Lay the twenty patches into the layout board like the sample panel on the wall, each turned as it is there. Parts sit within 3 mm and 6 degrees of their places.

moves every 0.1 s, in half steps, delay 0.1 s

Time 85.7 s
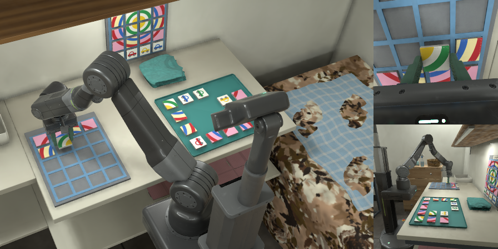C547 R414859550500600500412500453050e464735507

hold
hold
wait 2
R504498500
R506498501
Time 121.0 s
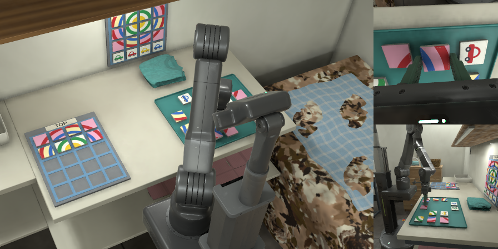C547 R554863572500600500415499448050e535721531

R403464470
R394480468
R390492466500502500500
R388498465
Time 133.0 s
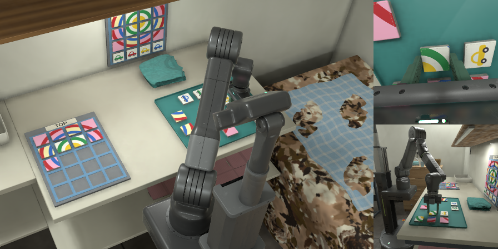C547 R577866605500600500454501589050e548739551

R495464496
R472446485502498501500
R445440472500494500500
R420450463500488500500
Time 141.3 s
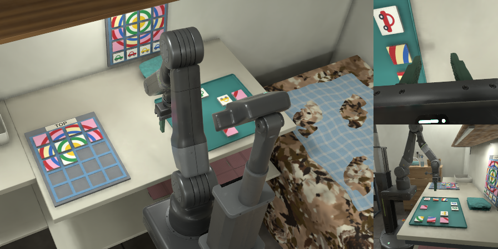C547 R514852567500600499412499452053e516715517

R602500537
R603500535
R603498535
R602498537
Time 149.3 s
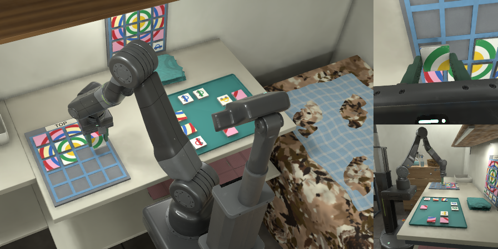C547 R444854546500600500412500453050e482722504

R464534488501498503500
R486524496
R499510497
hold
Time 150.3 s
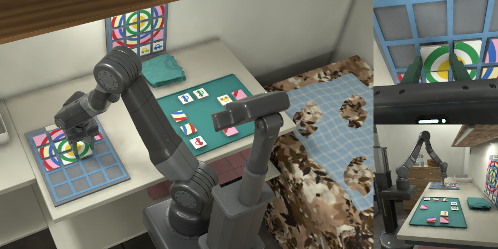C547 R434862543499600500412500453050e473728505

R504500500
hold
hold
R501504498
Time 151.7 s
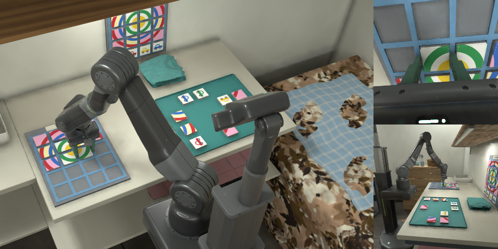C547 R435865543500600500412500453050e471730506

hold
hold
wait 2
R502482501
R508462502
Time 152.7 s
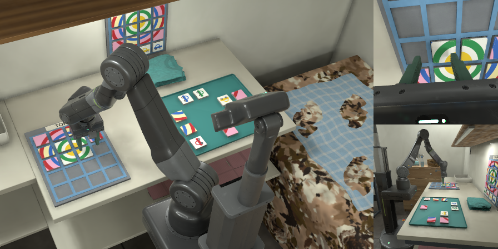C547 R441855545499600500412500452053e480723504

R606488538500498500500
R606494538
R606498538501498498500
R607498541501498498500
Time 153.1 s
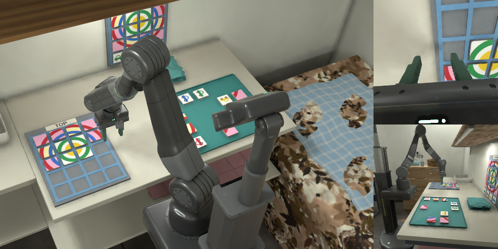C547 R462852553499600500412499452053e493718507

R607498541501496498500
R606500538
R606500538501498498500
R606500538501498498500
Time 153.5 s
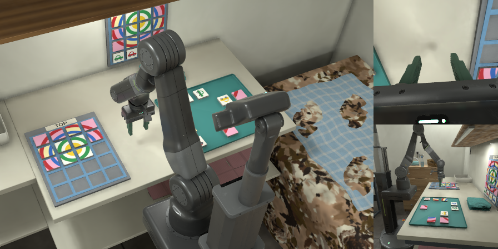C547 R485852562499600500413499450053e502717513

R606500538
R606500538501498498500
R605504540
R603510539501498498500
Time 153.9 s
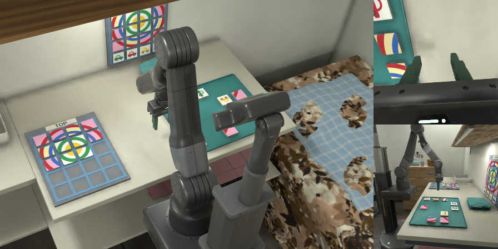C547 R507852570499600500414500449053e512717518

R594522535
R579534530500498500500
R551536519
R524530509
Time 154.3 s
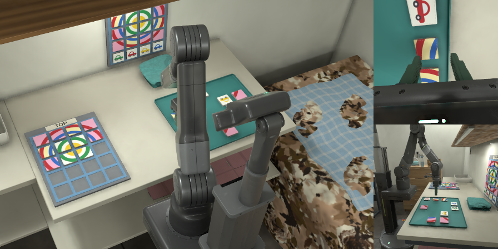C547 R527856578499600500415499448053e521720528

R506518501
R501506498501500498500
hold
hold
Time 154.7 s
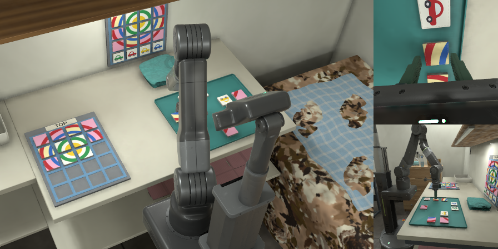C547 R530861579500600500415500447053e522723532

hold
hold
R496498498
hold
hold
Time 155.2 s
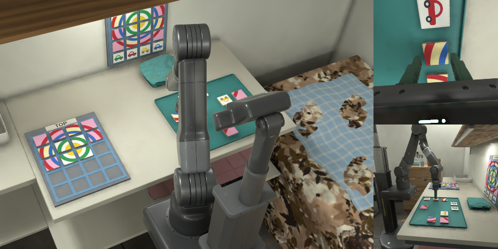C547 R530861579500600500415500447053e521723532

hold
R499508497500500500505
R499516497
R499520497
R498520499
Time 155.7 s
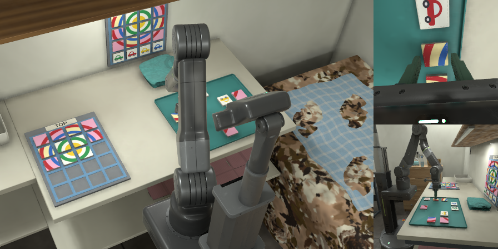C547 R530862579500600500415500447054e521724534

R499518497
R501512498
R501504498
hold
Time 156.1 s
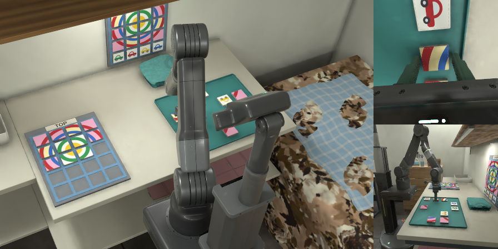C547 R530866579500600500415500447058e521726537

hold
R498500499500500500497
hold
hold
hold
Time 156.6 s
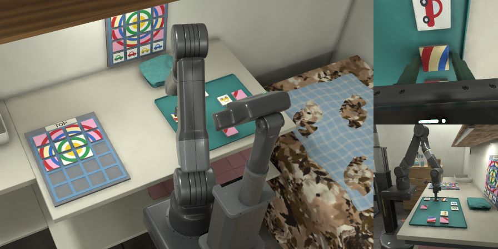C547 R530867579500600500415500447058e520726537

R501498498500500500497
hold
R501498498500500500497
hold
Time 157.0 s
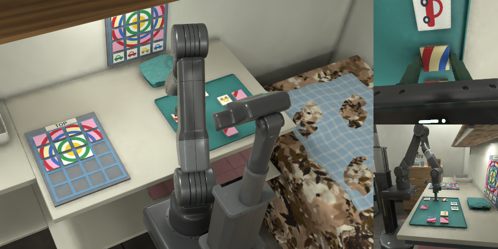C547 R530867579500600500415500447050e520726537

R499498497500500500497
hold
R499490497
R501474498
R486456493
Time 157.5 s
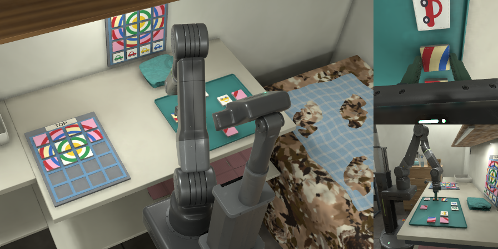C547 R530865579500600499415500447050e520726536

R461442484
R432446475
R413460468500502500500
R402478463500502500500
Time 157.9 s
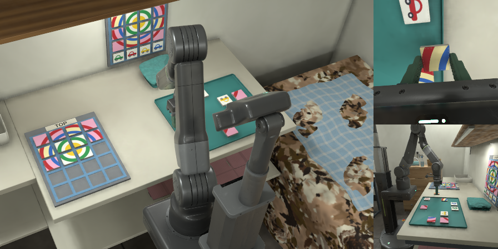C547 R519855576500600500415500448050e518720526

R399490461500502500500
R397496461500502500500
R396500462499504502500
R396500462
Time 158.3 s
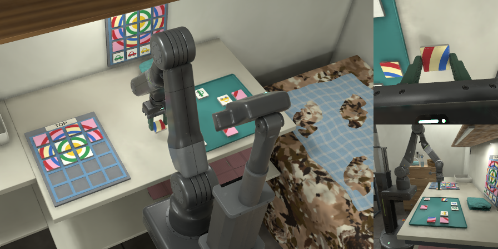C547 R498852568501600500414501449050e509717518

R398500463
R399500461500502500500
R396500462
R396504462501502503500
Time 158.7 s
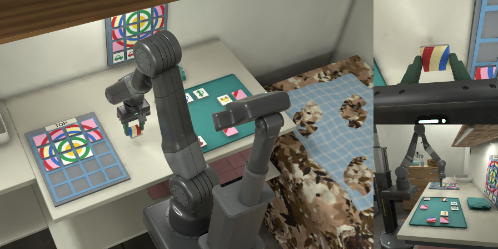C547 R476852560501600500413501451050e499718512

R398508463501504503500
R406518465
R417530470
R441536479
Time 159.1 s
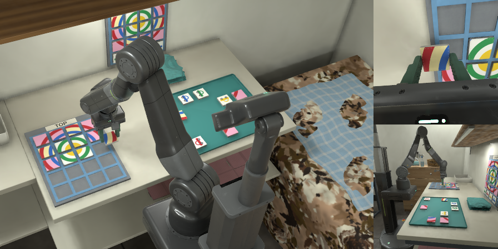C547 R455855552501600500412501453050e487721508

R469532490
R489522495499500502500
hold
hold
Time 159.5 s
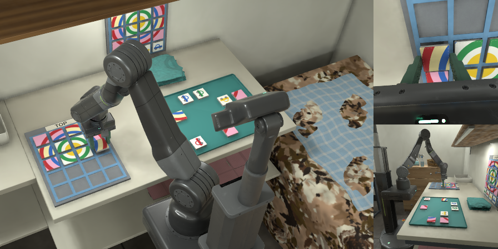C547 R448862550500600500412500453050e479726510

hold
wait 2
R504500500
hold
hold
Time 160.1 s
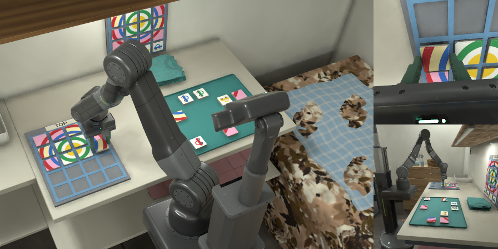C547 R448862550500600500412500453050e479726510

R503498499
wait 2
R500504500
R500510500
R500514500
R503512499
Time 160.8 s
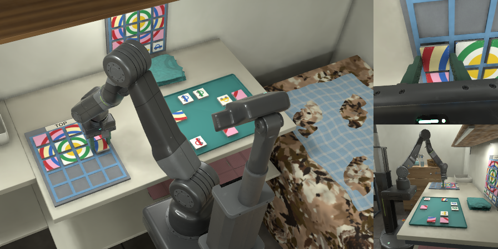C547 R448863550500600500412500453050e479726510

R503510499
R503506499
hold
R501500498
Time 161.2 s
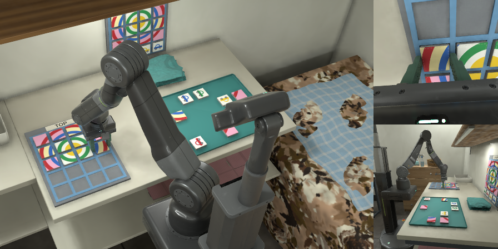C547 R448865550500600500412500453050e477728511

hold
hold
R503500499500500500503
hold
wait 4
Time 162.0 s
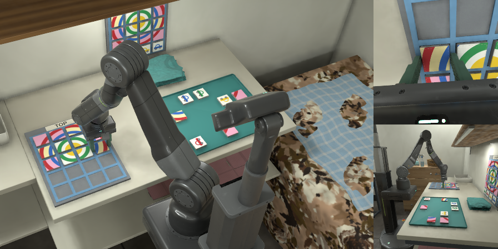C547 R448865550500600500412500453053e477728512

hold
R501480498
R506462501
R532446508500496500500
R564442514500490500500
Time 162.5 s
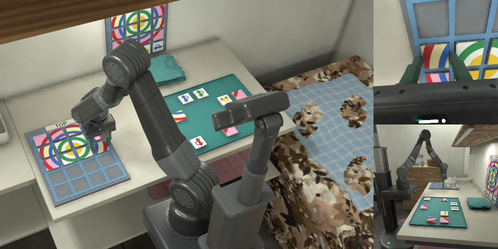C547 R448863550500600500412500453053e479726510

R588452519500480500500
R604472524500472500500
R610488525500464500500
R610494525500456500500
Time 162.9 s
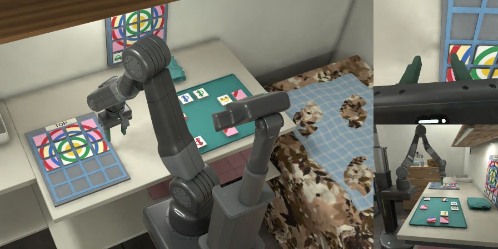C547 R465852555500600500419500441053e493718509

R610496525501454498500
R611498528501454498500
R609500527501452498500
R610500525501452498500
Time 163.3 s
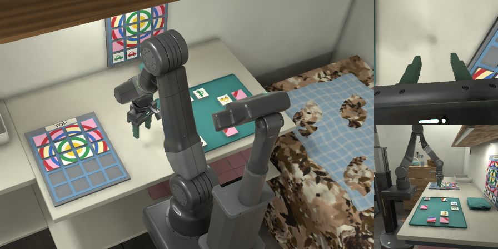C547 R489851560500600500443500418053e504716512

R610500525501454498500
R611500528500454500500
R611500528500452500500
R609500527501452498500
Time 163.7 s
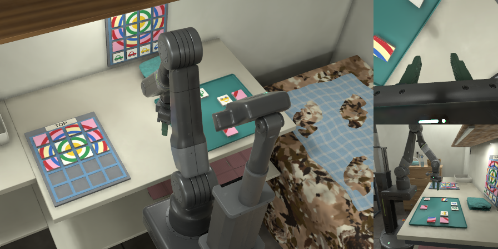C547 R512852566499600499474499403053e515715516

R609500527501454498500
R609500527501454498500
R612500526501452498500
R611500528501452498500
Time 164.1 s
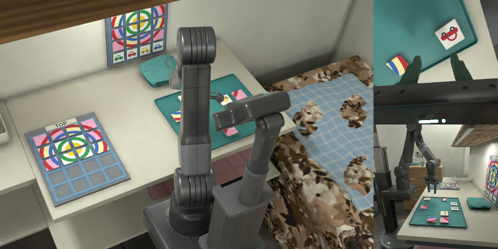C547 R535852572499600499508499400053e525716521

R609506527501456498500
R607512526501462498500
R597522523501470498500
R581532520501478498500
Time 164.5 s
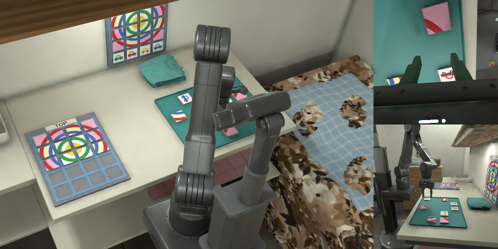C547 R559853577500600500539500408053e537720527

R551536513501488498500
R524532505
R506518501501498498500
hold
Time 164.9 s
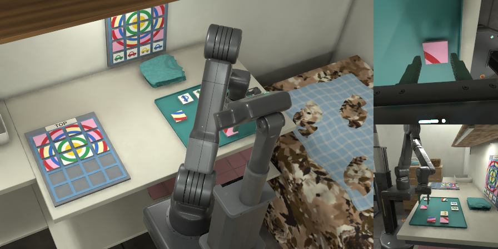C547 R571860580500600500549500413053e544725535

hold
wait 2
R496498498
hold
hold
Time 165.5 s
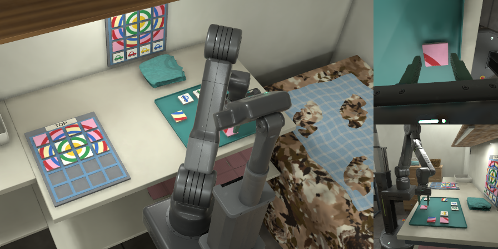C547 R571861581500600500549500413053e544725536

hold
R497506496500500500505
R498514495
R498520495
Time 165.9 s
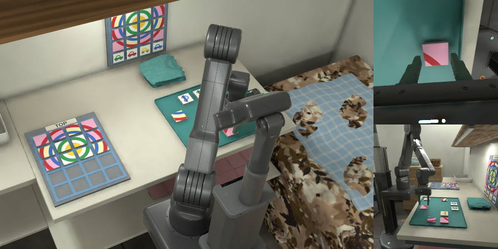C547 R571862580500600500549500413053e544726536

R499522497
R498518499
R498512499502500501500
hold
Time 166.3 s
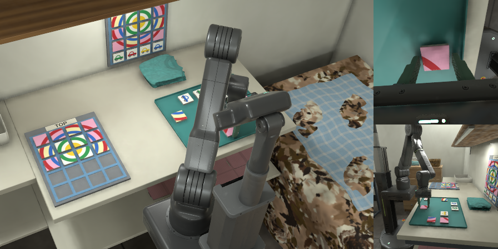C547 R570866580500600500549500413058e545728539

hold
hold
R501498498500500500497
hold
hold
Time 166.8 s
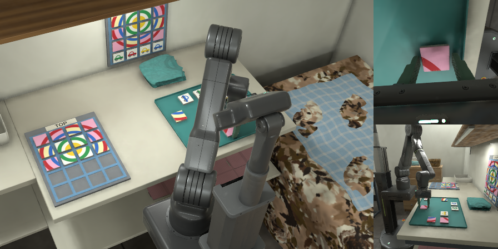C547 R571866580500600500549500413058e545728539

hold
R498498499500500500497
hold
R499500497500500500497
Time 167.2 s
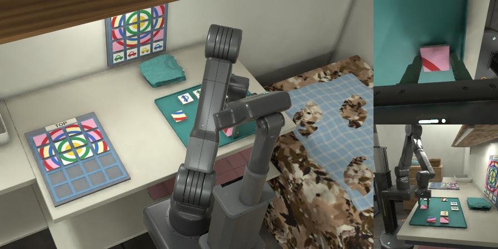C547 R571866580500600500549500413052e545728540

R499500497
R499500497500500500497
hold
R499490497
R499474497
R484456492500502500500
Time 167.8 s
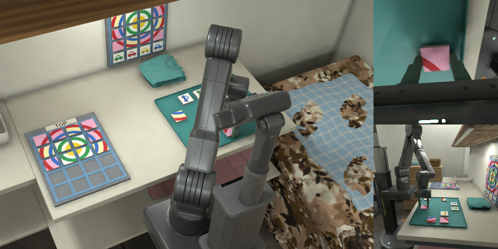C547 R571866580500600500549500413050e545728539

R457440482500504500500
R430444470500508500500
R412462461500514500500
R403480457500520500500
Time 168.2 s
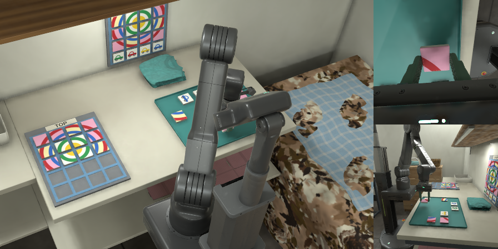C547 R562855577500600500547500412050e539721529

R401490456500524500500
R399496457500528500500
R399498457499532502500
R399498457499534502500
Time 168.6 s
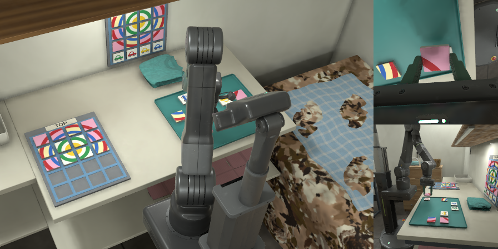C547 R542853568501600500531500405050e528716520

R399498457500534500500
R399500457500534500500
R399500457501534503500
R399500457501536503500
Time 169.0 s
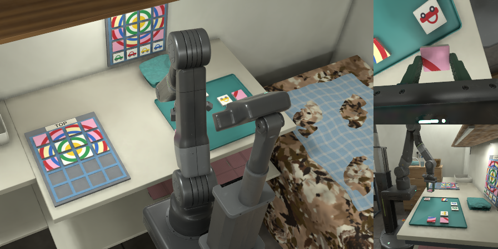C547 R520852559501600500506500400050e518714513

R399500457499536502500
R399500457499534502500
R398500459499534502500
R398500459499534502500
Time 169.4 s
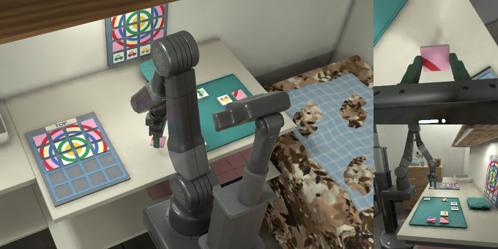C547 R498853550501600500480500402050e509713506

R398500459499534502500
R399500457499536502500
R398500459499536502500
R398500459499534502500
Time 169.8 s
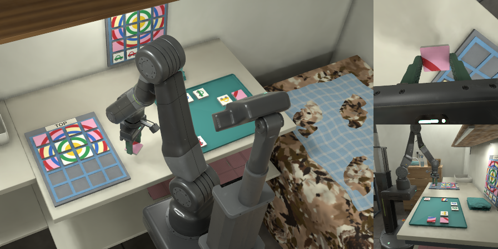C547 R477853541501600500456500410050e500714501

R398498459499534502500
R398500459500534500500
R398500459500534500500
R399500457499534502500
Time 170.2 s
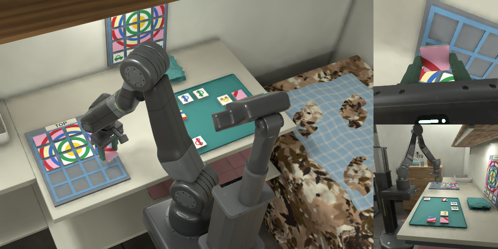C547 R455852532501600500434501425050e490716496

R398500459499534502500
R400502460499530502500
R400508458499526502500
R408516461499520502500
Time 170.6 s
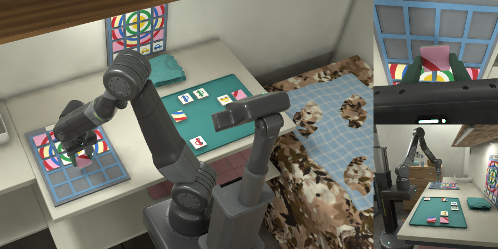C547 R433853523501600500418501442050e479720491

R419528466499514502500
R441534475499508502500
R469532486499504502500
R489522495
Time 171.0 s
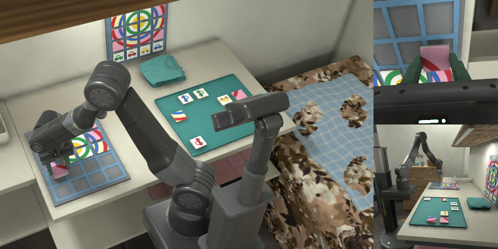C547 R416858515501600500412501452050e467728488

R498510499
hold
hold
hold
hold
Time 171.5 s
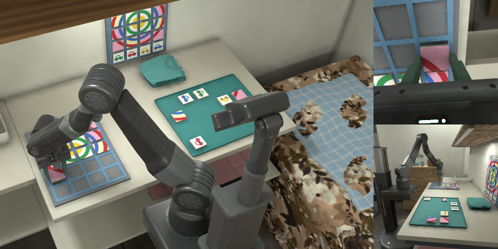C547 R414862515500600500412500453050e464730488

R504498500
hold
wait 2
R503504499
R503510499
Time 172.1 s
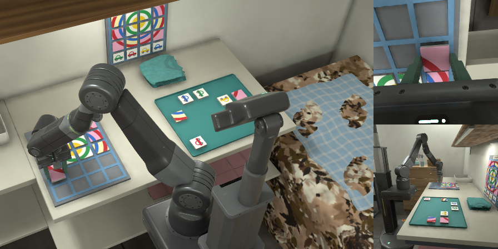C547 R414862515500600500412500453050e465730488

R503514499
R503514499
R502510501
R502506501
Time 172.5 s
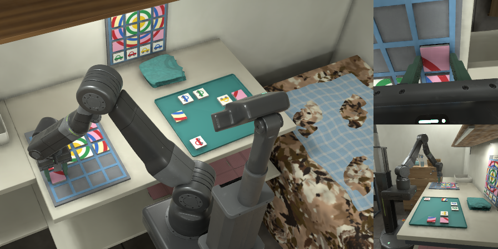C547 R415865515500600500412500453050e463731489

hold
hold
R503500499500500500508
hold
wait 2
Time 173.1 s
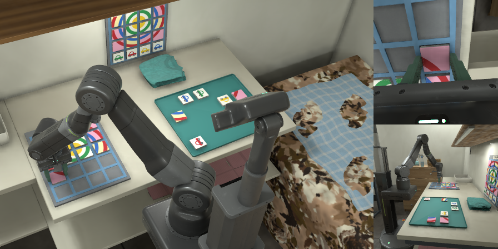C547 R415865515500600500412500453050e462732489

hold
hold
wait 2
R502482501
R505464503
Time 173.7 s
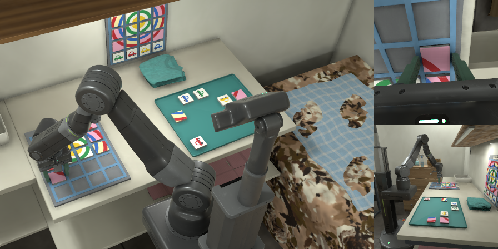C547 R415865515500600500412500453058e462732489

R525446516
R550442534
R570452553
R582470560
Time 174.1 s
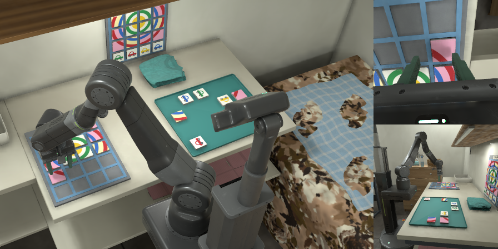C547 R420856518500600500412500453058e471725490

R585486564
R587494565
R588498566
R588498566
